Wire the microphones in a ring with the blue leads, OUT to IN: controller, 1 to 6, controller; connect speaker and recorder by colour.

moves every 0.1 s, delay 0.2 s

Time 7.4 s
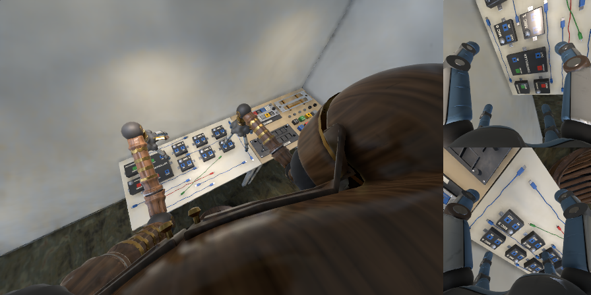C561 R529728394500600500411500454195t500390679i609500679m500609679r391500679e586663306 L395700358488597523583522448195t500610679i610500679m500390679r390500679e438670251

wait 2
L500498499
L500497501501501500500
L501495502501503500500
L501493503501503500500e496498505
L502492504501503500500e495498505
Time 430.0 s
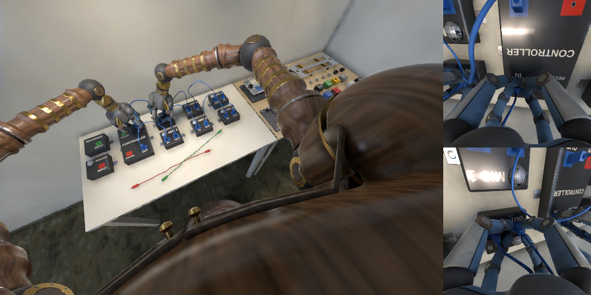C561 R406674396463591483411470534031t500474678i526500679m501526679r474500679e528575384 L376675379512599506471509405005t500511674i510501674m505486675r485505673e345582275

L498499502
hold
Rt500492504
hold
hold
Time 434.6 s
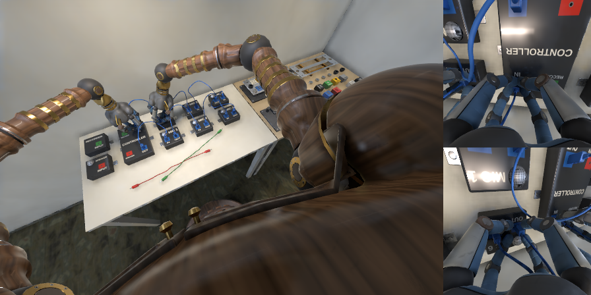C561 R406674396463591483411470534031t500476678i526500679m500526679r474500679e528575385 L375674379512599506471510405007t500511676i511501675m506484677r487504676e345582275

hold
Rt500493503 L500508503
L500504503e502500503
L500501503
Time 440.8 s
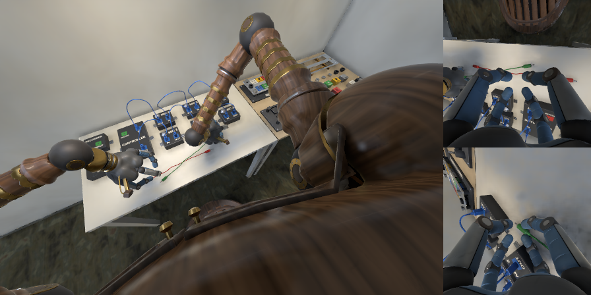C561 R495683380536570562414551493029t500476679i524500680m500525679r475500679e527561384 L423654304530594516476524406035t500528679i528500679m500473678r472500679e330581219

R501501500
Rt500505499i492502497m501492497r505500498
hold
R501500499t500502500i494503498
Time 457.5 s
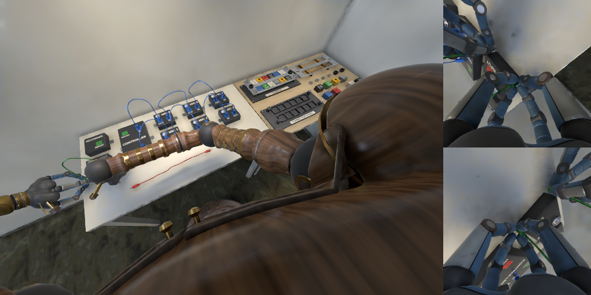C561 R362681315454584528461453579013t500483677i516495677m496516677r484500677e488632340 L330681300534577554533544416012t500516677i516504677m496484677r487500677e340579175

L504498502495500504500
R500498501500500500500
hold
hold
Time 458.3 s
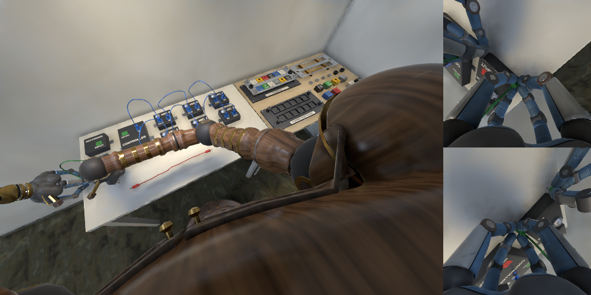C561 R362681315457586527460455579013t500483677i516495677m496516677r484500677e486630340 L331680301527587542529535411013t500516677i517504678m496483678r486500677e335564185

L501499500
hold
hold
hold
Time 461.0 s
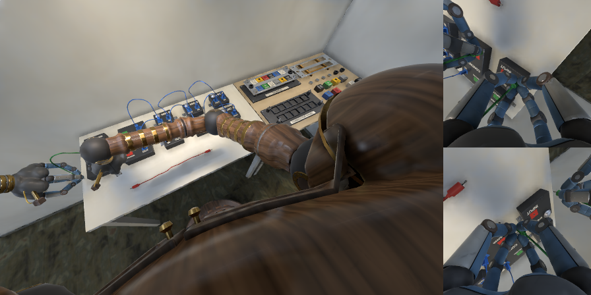C561 R371662318453587516442456568012t500486676i516496678m497517678r487500676e494626350 L336662302533587537515534407011t500513676i517504677m497483677r488500676e335554184

R517447515500480500500e514474525 L520449512500513498500e498485513
R515449517500482501500e513474522 L517451514501512498500e498487516
R508458523499486501500e510477518 L510459520501510498500e496492522
R500467529499489501500e506479514 L502468528501508498500e493498530
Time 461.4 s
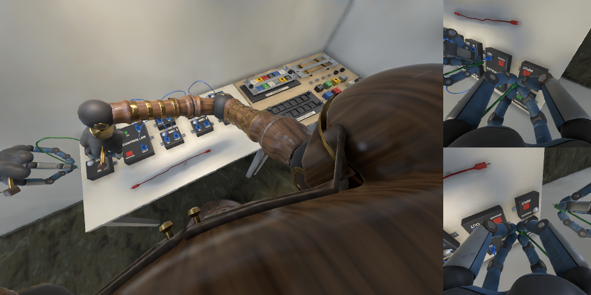C561 R378640324450587502424456547012t500486676i516496678m497517678r487500675e502615362 L345640307541586530496534406011t500513676i517504677m497483677r488500676e335545188

R489481537500493501500e501482509 L491481537501505498500e491506540
R481491545500497501500e496484505 L482491544e490511547
R478496548 L478498548e492513551
R477498549 L477500548e495513552
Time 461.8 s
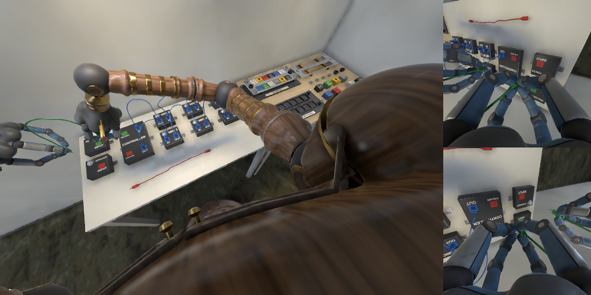C561 R376628338450586494419455536012t500486676i516496678m497517678r487500675e505606368 L343628321545585526487535407011t500513676i517504677m497483677r488500676e332542200

R478501547 L478502546e497516553
R480506542 L480506542e499519551
R484518534 L484518534e501521543
R488531524 L488530525e502525534
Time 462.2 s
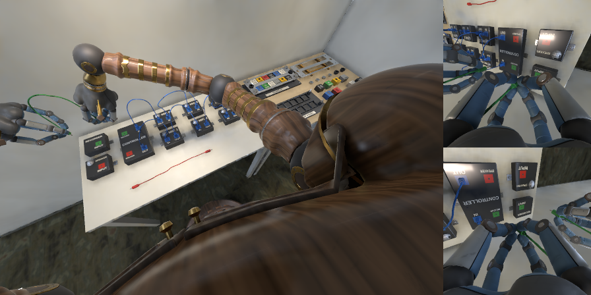C561 R365629359450586493418455536012t500486676i516496678m497517678r487500675e501600369 L333629341547585526488535407011t500513676i517504677m497483677r488500676e330548221

R493542515 L493541515e501531527
R497549508 L496548508e501533520
R499548504 L498547503e502532516
R501543502501500500500 L500541502e503529512
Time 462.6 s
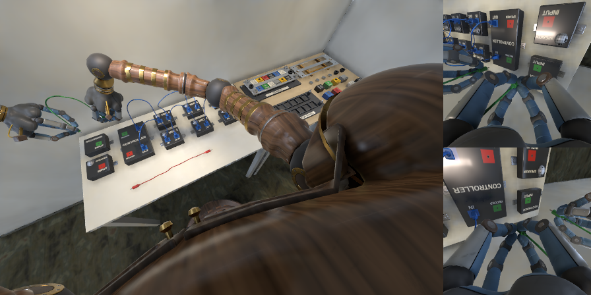C561 R360644369450586493418455536012t500486676i516496678m497517678r487500675e498603366 L328644351547585526487535407011t500513676i517504677m497483677r488500676e331559236

R501531501 L500530501e503520510
R501523499 L501523500
R502516499 L501515499500500501500
R502509499i494504497m503494497 L501509499
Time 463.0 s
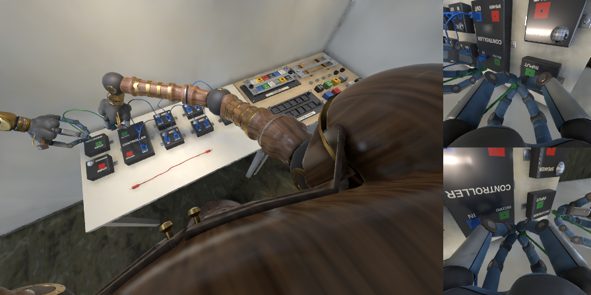C561 R359661371450586494418455536012t500486676i516496678m497517678r487500675e499610362 L327660352546585527488536407011t500513676i517504677m497483677r488500676e331568240

L501503500
L502500500
hold
R501499499
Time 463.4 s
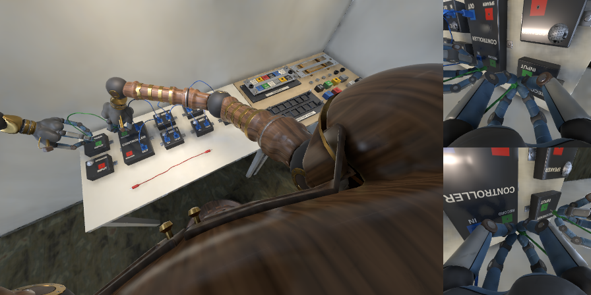C561 R359665370449586494418455536012t500486676i516496678m497517678r487500675e499613361 L327664353546585526487536407011t500513676i517504677m497483677r488500676e332572241

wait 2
R502499500 L501498499
hold
L501498499
hold
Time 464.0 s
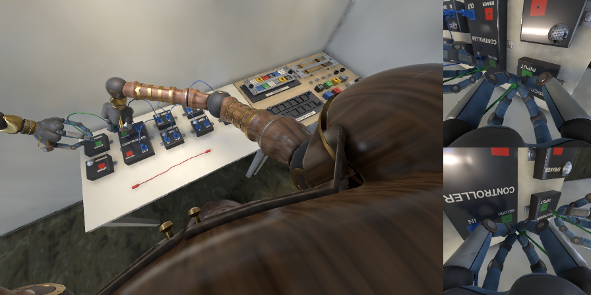C561 R359665370449586494418455536012t500486676i516496678m497517678r487500675e499612361 L327664353546585526488536407011t500513676i517504677m497483677r488500676e332572241

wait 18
R501497499 L501497499
R501490499 L502490499
R502480499 L502480499
R502465500 L502466499e499484502
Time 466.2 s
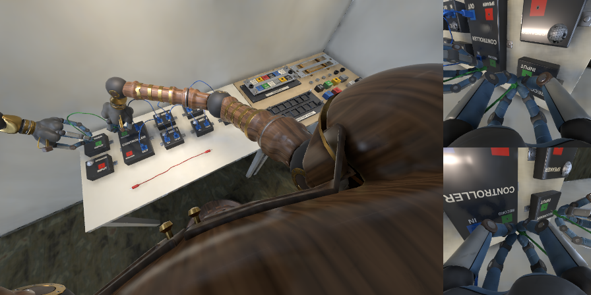C561 R359664370450586494418455536012t500486676i516496678m497517678r487500675e499612361 L326663352546585526488536407011t500513676i517504677m497483677r488500676e332572240

R502453500 L501454499e499474502
R501446499 L502446499e500472500
R502445498 L503446498e500476500
R505452491 L506453492e500477494
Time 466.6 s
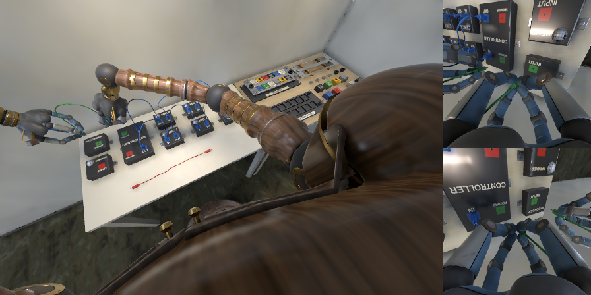C561 R360648371449586494419454536012t500486676i516496678m497517678r487500675e499607364 L326647352545585527488535407011t500513676i517504677m497483677r488500676e331563238

R510462482 L510463483e499480485
R517478469 L517477469e498485470
R522488459 L522488458e498489460
R525496452e512512501 L525495452e500492455
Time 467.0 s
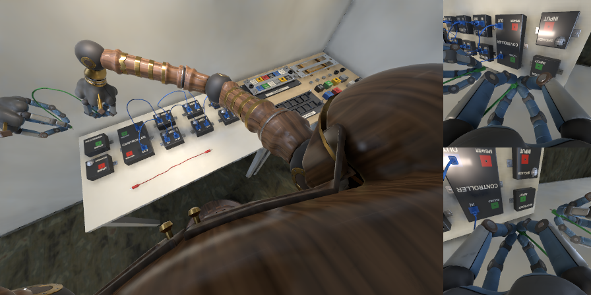C561 R362629365449586494419454536012t500486676i516496678m497517678r487500675e498598367 L329629347545585527487535407011t500513676i517504677m497483677r488500676e331550232

R527499449e511513500 L527498450e502493454
R527500450e509514498 L527500450e504494455
R527501451e506513497 L526501450e506495455
R527505452499501499500e505514496 L522504451e508497457
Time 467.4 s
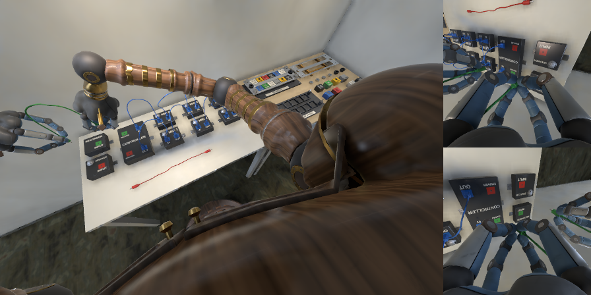C561 R373627345449586495419454536012t500486676i516496678m497517678r487500675e504603369 L340627326545585527488536407011t500513676i517504677m497483677r488500676e331544210

R526509456499503499500e504516494 L516508452499499499500e509499458
R525518464498506499500e506520492 L505517455500496499500e509506461
R524527472498509499500 L495526458500494500500
R523533478498511499500 L488533461500493500500
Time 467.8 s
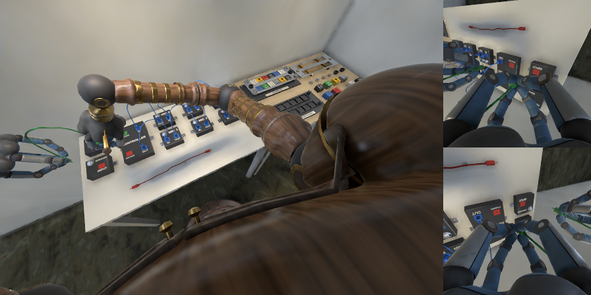C561 R384630325449586496420454539012t500486676i516496678m497517678r487500675e507610368 L348630305544585528489536407011t500513676i517504677m497483677r488500676e335541190

R523536481498512499500 L484536462500492500500e509519471
R523537482498513499500 L482537462499492500500e510516472
R519536482498514499500 L482535465500492501500e510517475
R508534486499514499500 L484533475500491501500
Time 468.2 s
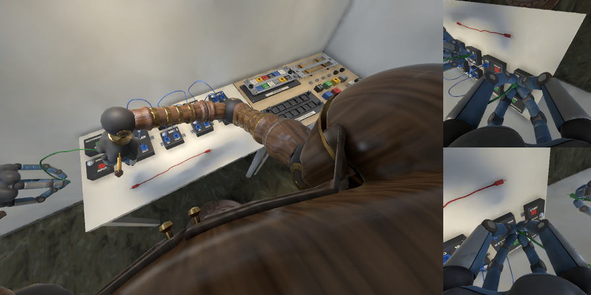C561 R394645316450586502428457554012t500486676i516496678m497517678r487500675e513622363 L342646288541585533500536407011t500513676i517504677m497483677r488500676e340547173

R493532490499514500500e491517481 L485531488500490501500
R474530496498515500500e478510481 L486529505500490500500
R460527500498516501500e468505479 L487527517500490500500
R454526502499516502500e464502478 L488526523501490500500
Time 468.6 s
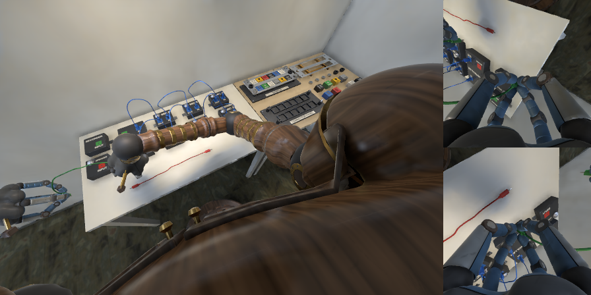C561 R394660311452587511442459570012t500486676i516496678m497517678r487500675e514634355 L334660280536585539514537408011t500513676i517504677m497483677r488500676e343555165

R454524503499515503500e464500478 L490524524501490500500
R460521502499512503500e469499480 L494521521501492500500
R468517502500509503500e476498484 L498517518501494500500
R479512503500505503500 L502512514
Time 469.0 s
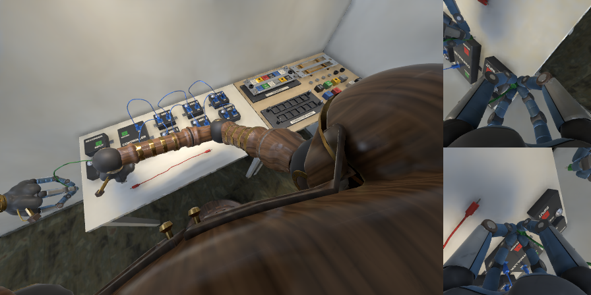C561 R374672312454587520460460583012t500486676i516496678m497517678r487500675e500635345 L328672290531584545527537411011t500513676i517504677m497483677r488500676e340563171

R488508502 L503508509
R495503502 L504504504500499501500
R498500501 L503501501
R500499500 L502499500
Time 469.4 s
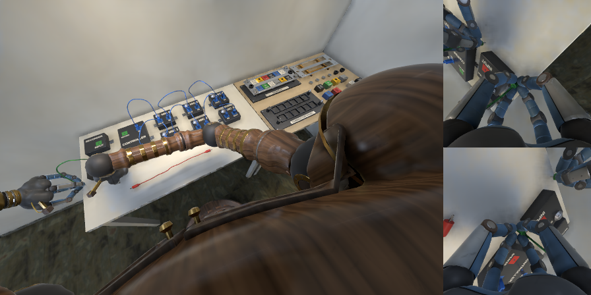C561 R366678314454586523467459585012t500486676i516496678m497517678r487500675e492634340 L328678296530583547531538413011t500513676i517504677m497483677r488500676e338568176

hold
hold
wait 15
R498502500500501501500i495504498m503495498
R495505501501501502500t500499501i496504498m503496498r499500501
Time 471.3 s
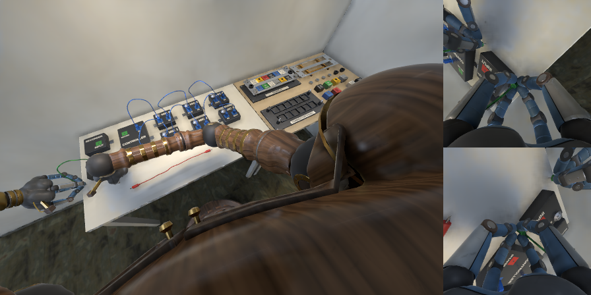C561 R365678314453585523467459585012t500486676i516496678m497517678r487500675e492634340 L329678296529584547531538413011t500513676i517504677m497483677r488500676e338568177

R494505501501501502500i497504498m503497498r498500501
R495503501t500499501m503497499
R496501501499500499500i497504499r498500501
R497499501498500497500t500499500
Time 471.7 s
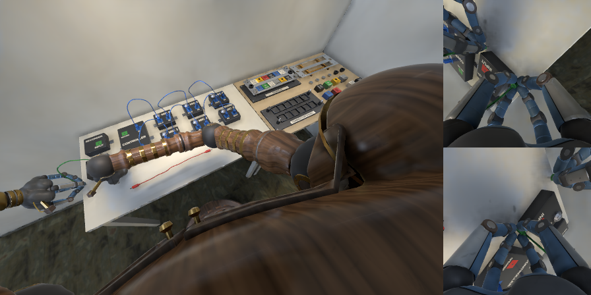C561 R363680314452584524468458585013t500485677i516496678m497517678r486500676e492635339 L329678296529584547531538413011t500513676i517504677m497483677r488500676e338568177

R498498501499500497500i499504500m505498499
hold
hold
hold
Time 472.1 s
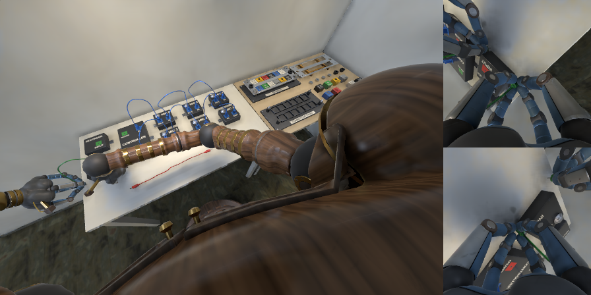C561 R361681315455586523467461586013t500484677i515495677m495516677r485500677e489633338 L328678296529584547531538413011t500513676i517504677m497483677r488500676e337568177

Rm505499500
hold
hold
hold
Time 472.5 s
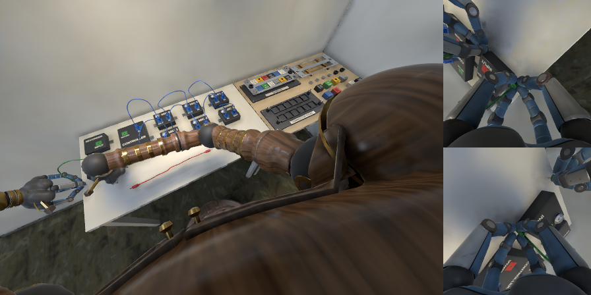C561 R361681315455587523467461586013t500484677i515495677m495516677r485500677e489633338 L328678296529584547531538413011t500513676i517504677m497483677r488500676e337568177

hold
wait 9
R498498501
R497498501
hold
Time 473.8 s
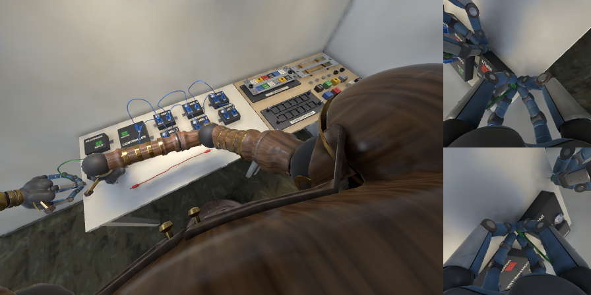C561 R361681315455587523467461586013t500484677i515495677m495517677r485500677e489633338 L328678296529584547531538413011t500513676i517504677m497483677r488500676e337568177

R499499500
hold
hold
hold
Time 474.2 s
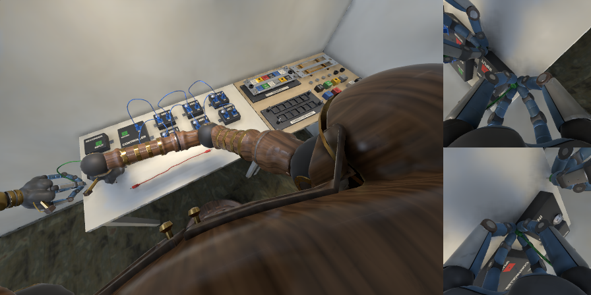C561 R360681315455587523467461586014t500484677i516497678m497517678r484500677e488633338 L329678296529584547531538413011t500513676i517504677m497483677r488500676e338568177

hold
hold
hold
hold
